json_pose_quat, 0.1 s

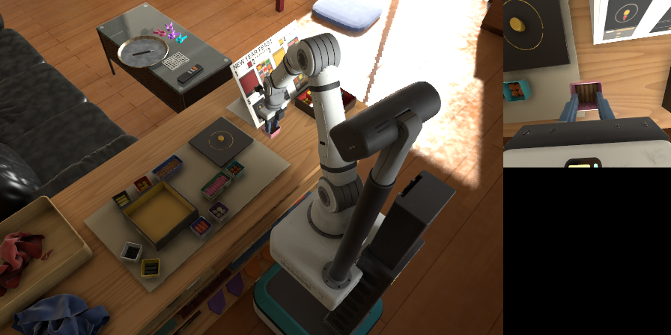R 488 -160 119, 1 1 -100, 1 -100 -1, 34. Base. Camera -212 643 1308, 42 -41 -81, -70 -71 0
{"arm": {"position": [0.488, -0.160, 0.119], "rotation": [0.004, -1.000, -0.007, -0.004], "gripper": 0.034}, "base": [0.000, 0.000, 0.000]}

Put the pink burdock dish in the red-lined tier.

{"arm": {"position": [0.474, -0.216, 0.119], "rotation": [0.001, -1.000, -0.007, -0.004], "gripper": 0.038}}
